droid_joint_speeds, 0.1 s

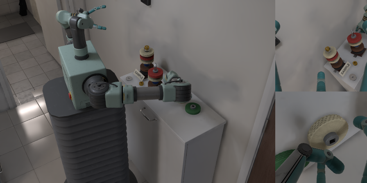R joints 90 21 -116 98 -135 56 -135, 562 -20 31, 38 25 -89, 74 50 45, 92, tips 0 27 98, 59 34 147, -58 34 147. L joints 13 49 90 142 -103 124 -117, 239 381 421, 88 -47 -7, -47 -88 1, 142, tips 0 82 147, 71 -41 147, -71 -41 147. Torso joints 454. Base. Camera -183 -1300 1307, 27 72 -64, 93 -37 -2

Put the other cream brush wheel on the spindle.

[-0.09, -0.02, -0.01, -0.08, -0.06, -0.05, 0.01, 0.36, 0.000, 0.001, 0.009, 0.000, 0.000, 0.000, 0.000, 0.000, 0.000, 0.00, 0.00, 0.00, 0.00, 0.00, 0.00, 0.00, 0.00, 0.000, 0.000, 0.000, 0.000, 0.000, 0.000, 0.000, 0.000, 0.000, 0.000, 0.000, 0.000, 0.00]
